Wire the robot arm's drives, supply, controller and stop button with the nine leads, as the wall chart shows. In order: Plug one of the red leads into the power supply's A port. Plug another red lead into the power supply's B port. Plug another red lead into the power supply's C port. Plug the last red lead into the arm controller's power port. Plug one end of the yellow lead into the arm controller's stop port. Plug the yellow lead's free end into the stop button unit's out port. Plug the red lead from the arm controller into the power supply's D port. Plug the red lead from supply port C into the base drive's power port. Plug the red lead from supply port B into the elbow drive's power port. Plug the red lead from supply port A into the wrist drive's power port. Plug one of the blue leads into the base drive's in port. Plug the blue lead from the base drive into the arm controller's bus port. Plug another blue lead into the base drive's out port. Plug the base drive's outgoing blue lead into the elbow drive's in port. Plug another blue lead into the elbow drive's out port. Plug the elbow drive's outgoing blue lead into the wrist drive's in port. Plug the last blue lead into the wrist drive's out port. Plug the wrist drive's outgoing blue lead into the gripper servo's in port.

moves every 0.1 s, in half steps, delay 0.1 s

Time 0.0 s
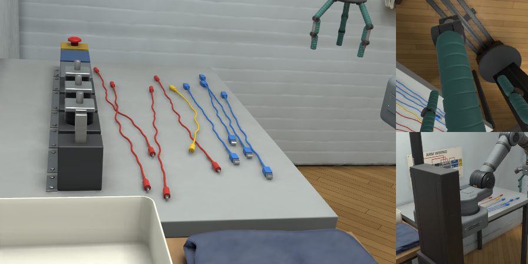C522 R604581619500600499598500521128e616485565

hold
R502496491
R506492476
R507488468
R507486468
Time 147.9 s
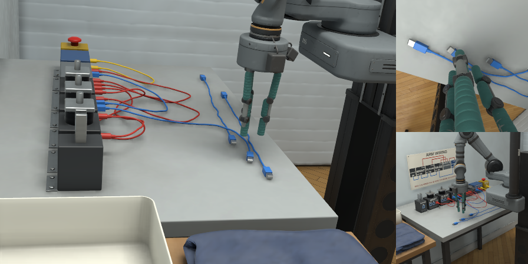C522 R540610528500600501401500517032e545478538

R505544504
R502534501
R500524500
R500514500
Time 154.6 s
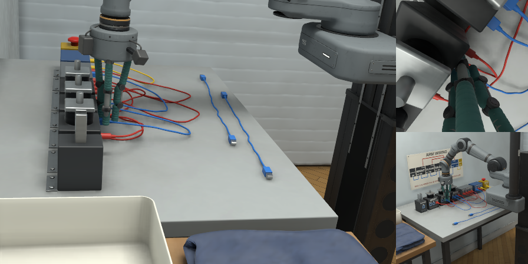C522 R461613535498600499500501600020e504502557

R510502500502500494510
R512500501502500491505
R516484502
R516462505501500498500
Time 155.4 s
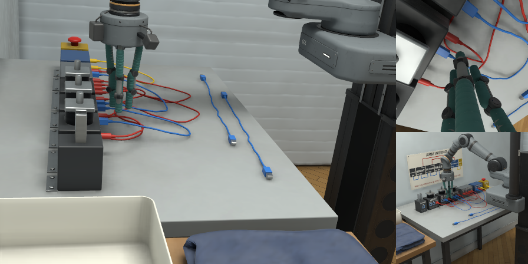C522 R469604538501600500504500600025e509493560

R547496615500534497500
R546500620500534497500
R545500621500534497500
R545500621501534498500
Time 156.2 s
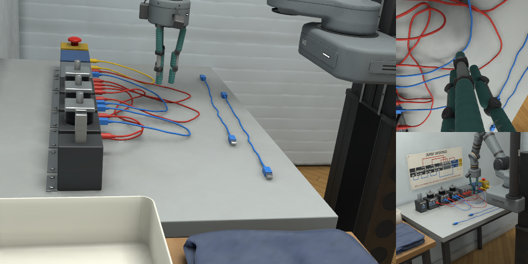C522 R489602585500600499550501587025e519477593

R545502621501534498500
R545502621501534498500
R545500621501534498500
R544498620501536498500
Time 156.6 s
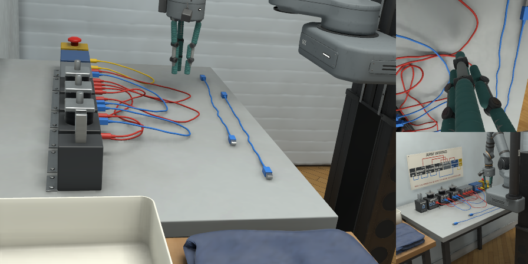C522 R500602615501600499573501568025e525475613

R545500621501536498500
R544500623501534498500
R544500620501534498500
R545500618503534500500
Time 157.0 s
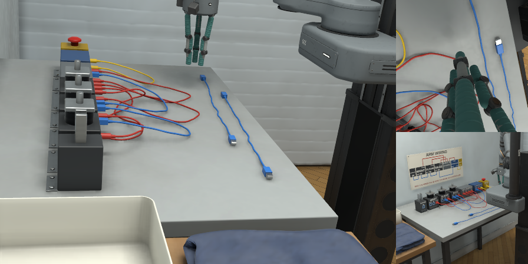C522 R510602642501600498589500546025e532475632

R541500613503532500500
R537500602501530498500
R529500580501522498500
R521500557503516500500
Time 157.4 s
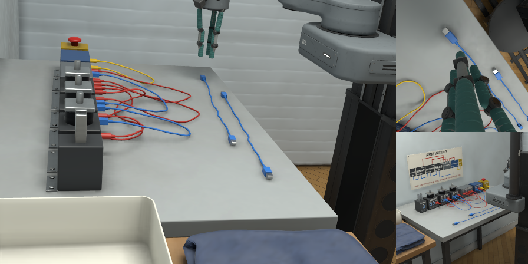C522 R519602667501600498597500523025e540477648

R511500529
R502500507
hold
R498500499500502500500
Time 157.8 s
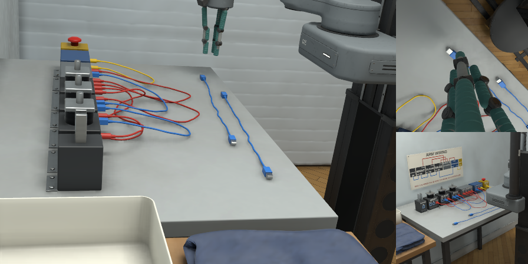C522 R522602675501600498599500516025e543478652

R500500500
R500500500500500500500
R498504499500500500507
R495520491502502501500
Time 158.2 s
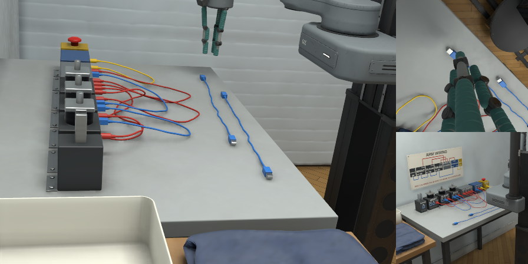C522 R522602675501600498599500515025e543478652

R489538484503506502500
R488552480503508500500
R488560480501508498500
R493556487500506500500
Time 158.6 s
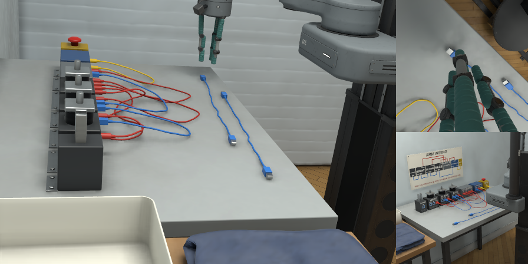C522 R520608672500600500599500512032e538483654

R498546493
R500534500
R500526500
R497516500
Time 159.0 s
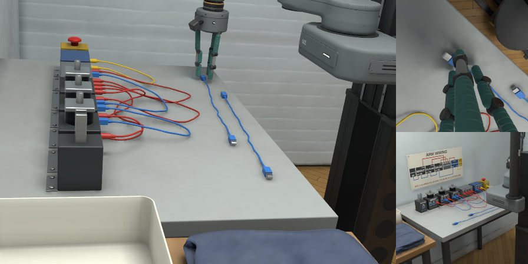C522 R519620670501600499600499508032e531490657

hold
R497500500
hold
hold
hold
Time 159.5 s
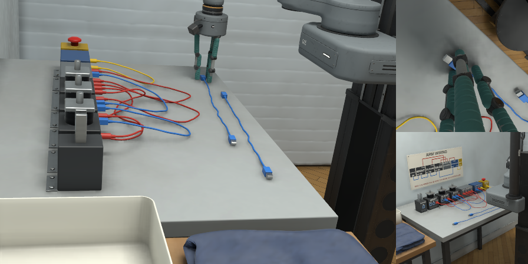C522 R519623670500600500600500508032e530492658

R501500498500500500483
hold
hold
hold
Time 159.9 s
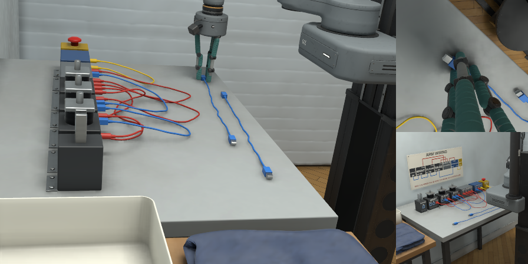C522 R519623670500600500600500508022e530492658

hold
hold
hold
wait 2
R500480497
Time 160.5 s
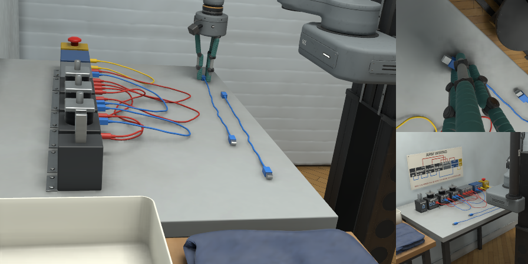C522 R519623670500600500600500508020e530492658

R498458493500496500500
R495444481500488500500
R490436464500482500500
R479436438500476500500
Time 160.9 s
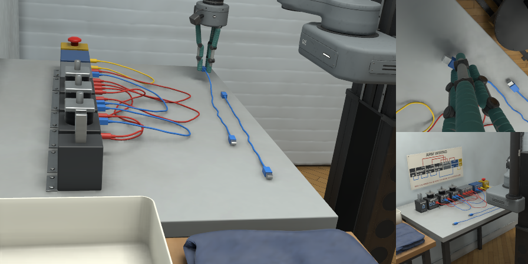C522 R518613667500600500599500514020e533485653

R472444412498470499500
R464466393498466499500
R460488382498466499500
R461500381498468499500
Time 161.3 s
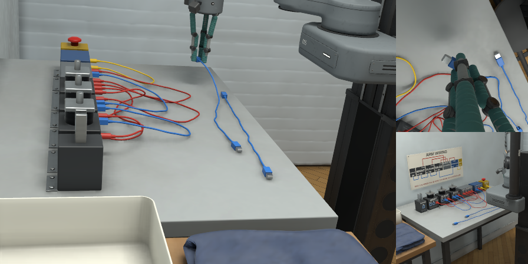C522 R511603647500600500593500537020e534476636

R461500381498468499500e470498424
R462500379498468499500
R462500379497466500500
R459500380499466502500
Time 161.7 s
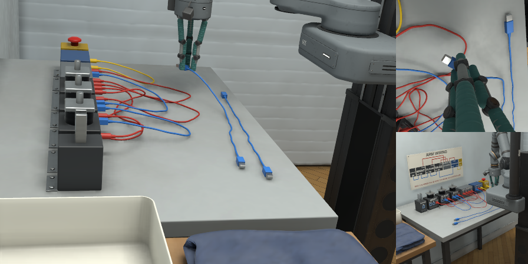C522 R503603620501600500581499559020e527475617

R459500380499468502500
R461500381497468500500
R461500381497468500500
R461500381499468502500
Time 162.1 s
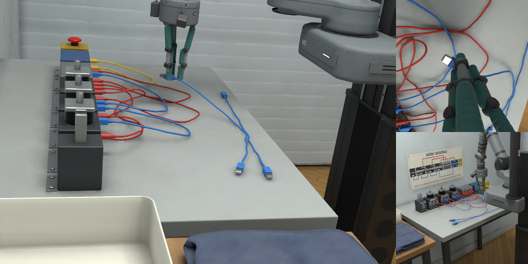C522 R494603594501600500564499577020e521476598

R459500380499466502500
R461500381500466500500
R461500384499468502500
R461500384499468502500
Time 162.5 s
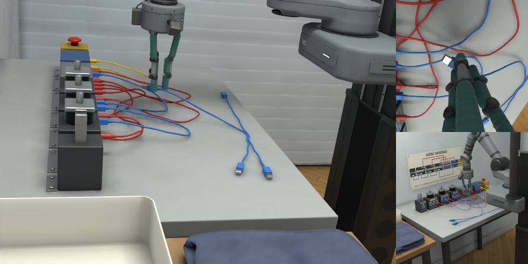C522 R485603567501600501542499591020e517480580

R459500380497468500500
R461502381499468502500
R460506385499468502500
R461520407499470502500
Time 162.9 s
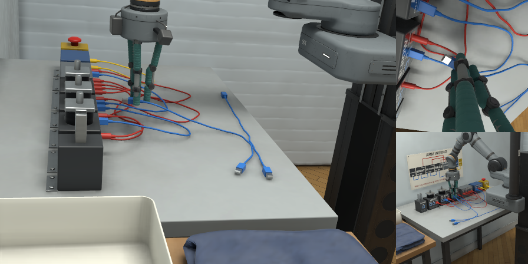C522 R477603541501600501518499598020e514487563

R463538431499476502500
R471546462498484503500
R479542488498492503500
R489524501
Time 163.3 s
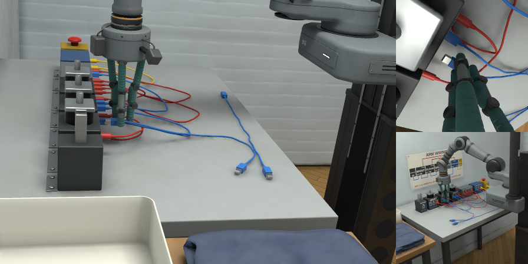C522 R470611528501600501502499600020e509498551

hold
hold
hold
hold
R500500500
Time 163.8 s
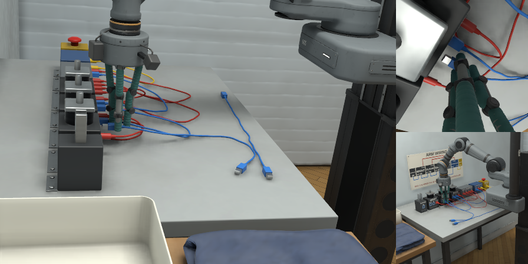C522 R469613528500600500502500600020e507500551

hold
R497500498
R492500497500498500500
R491500498
R493500499
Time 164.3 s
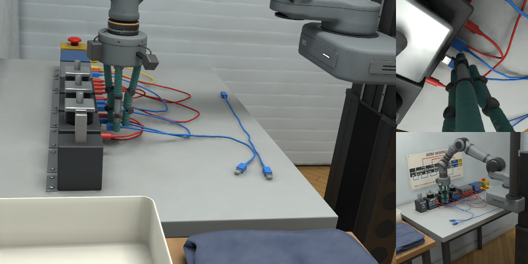C522 R468613528500600500501500600020e507501551

R493500502
R492500504
R490500503
R487500500
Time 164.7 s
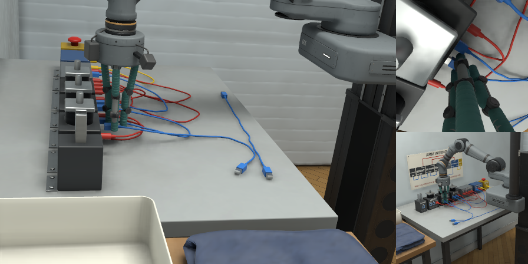C522 R467613528500600500501500600020e506502551

R488500499
R487500497
R484502498
R482502497499500502500
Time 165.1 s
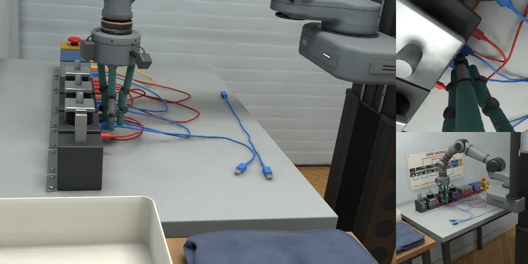C522 R465613528501600501501499600020e505503551

R482502497
R480502497
R475502496
R472502496
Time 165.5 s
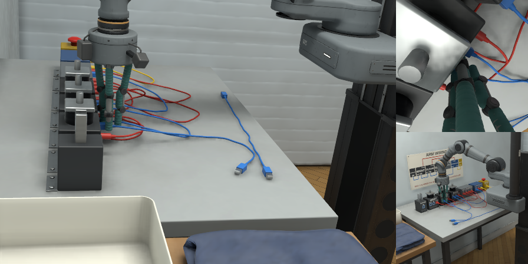C522 R464613528502600500501500600020e504505551

R475502496
R497502500500500500500
hold
hold
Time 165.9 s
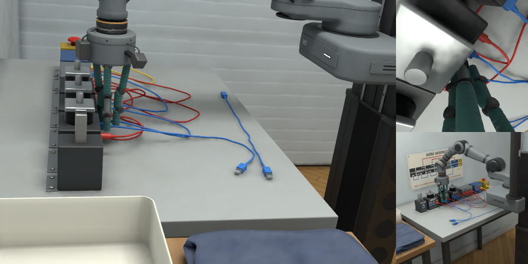C522 R463613527501600500502500600020e504506551

hold
hold
hold
R499502502500498503500
R502502501
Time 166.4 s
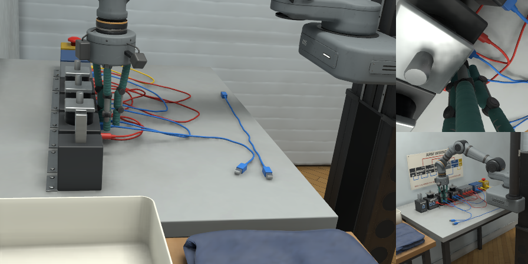C522 R463613527501600500502500600020e504505551

R502500501499500502500
hold
hold
R502500501501500498510
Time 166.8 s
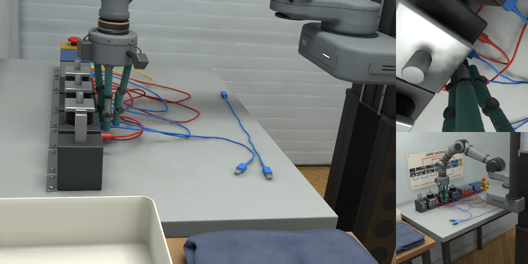C522 R463613527500600500501500600020e505504551

R503498500501500498505
R507482501
R513462503
R529454505500496500500
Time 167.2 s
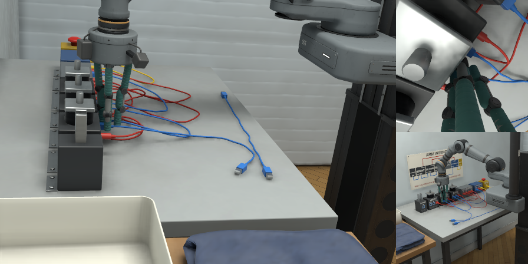C522 R464613527501600500501500600025e505503551

R544458506500492500500
R558470497500482500500
R571484487501470498500
R591492477501460498500
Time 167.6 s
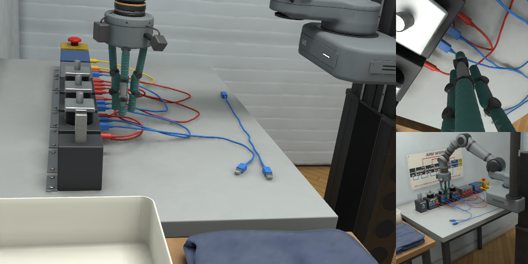C522 R473603528500600500494500600025e512492553

R606496468501452498500
R617498464501448498500
R621500462501446498500
R622500460500446497500
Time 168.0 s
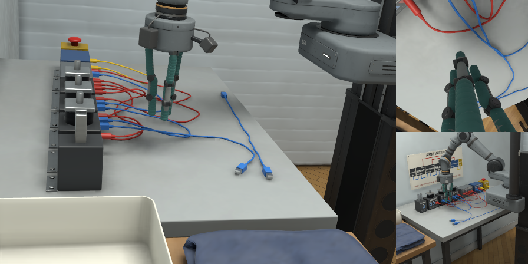C522 R492602523499600500464500593025e525484549

R618500462500448497500
R610500466501452498500
R596500471501456498500
R575500475500466497500
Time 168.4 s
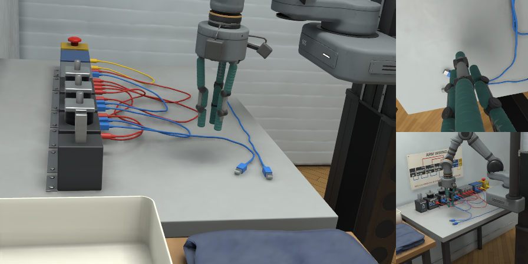C522 R521602514499600500427499569025e539479542

R556502483500476497500
R527500491501486498500
R508500496
hold
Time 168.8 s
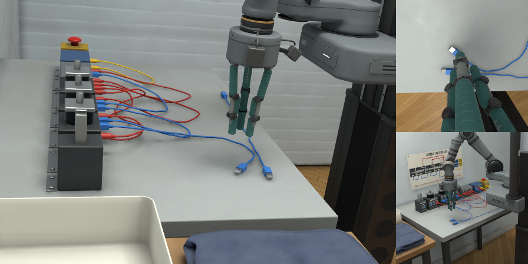C522 R533602510499600500415499553025e546477538

hold
hold
hold
R506520505498502499507
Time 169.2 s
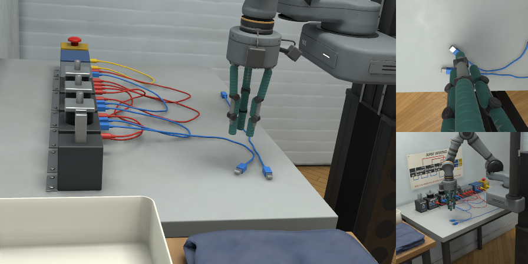C522 R533602510500600501415499553025e546478538

R513542513498504499500
R516556515
R516562512500504500500
R509556507
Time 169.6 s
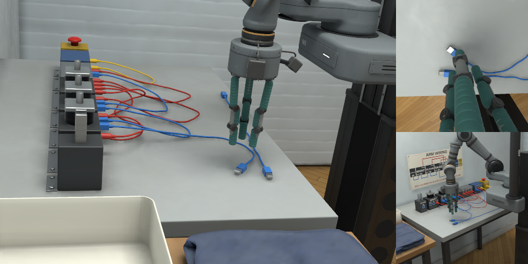C522 R535608512500600500416500554032e544482534

R503546502
R499536502
R500524500
R501514498
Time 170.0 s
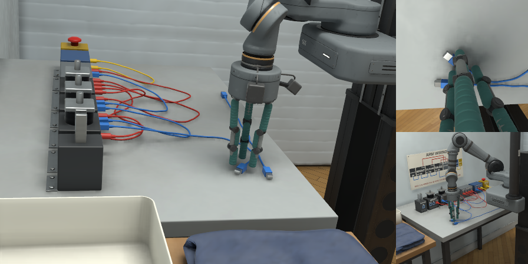C522 R537620513500600501417500555032e542489527

R503506500
hold
R500500500
hold
